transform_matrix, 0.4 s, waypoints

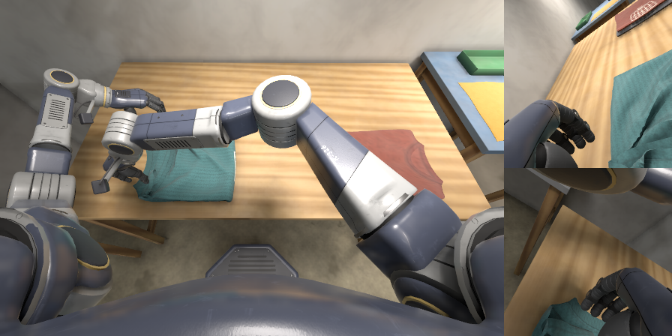R 343 339 904, -2 -10 -99, 21 97 -10, 40, tips 15 19 124, 21 74 125, 4 75 126, -13 75 121, -27 76 110. L 572 339 903, 9 -23 -97, -35 90 -25, 40, tips 15 -20 124, 21 -74 125, 5 -74 125, -13 -74 122, -27 -77 109. Base. Head 0 62. Camera 98 3 1434, 47 0 -88, 0 -100 0
right matrix: -0.977 0.214 -0.023 0.343 0.215 0.971 -0.101 0.339 0.000 -0.103 -0.995 0.904; gripper: 0.040; thumb: 0.015 0.019 0.124; index: 0.021 0.074 0.125; middle: 0.004 0.075 0.126; ring: -0.013 0.075 0.121; little: -0.027 0.076 0.110
left matrix: -0.931 -0.354 0.093 0.572 -0.366 0.901 -0.235 0.339 -0.001 -0.252 -0.968 0.903; gripper: 0.040; thumb: 0.015 -0.020 0.124; index: 0.021 -0.074 0.125; middle: 0.005 -0.074 0.125; ring: -0.013 -0.074 0.122; little: -0.027 -0.077 0.109
base: 0.000 0.000 0.000
head: -0.001 1.080

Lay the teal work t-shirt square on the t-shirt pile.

right matrix: -0.991 0.134 0.004 0.340 0.134 0.991 0.015 0.195 -0.002 0.015 -1.000 0.922; thumb: 0.015 0.020 0.124
left matrix: -0.980 -0.198 0.019 0.567 -0.199 0.977 -0.078 0.195 -0.003 -0.081 -0.997 0.922; ring: -0.013 -0.074 0.121; little: -0.028 -0.077 0.110
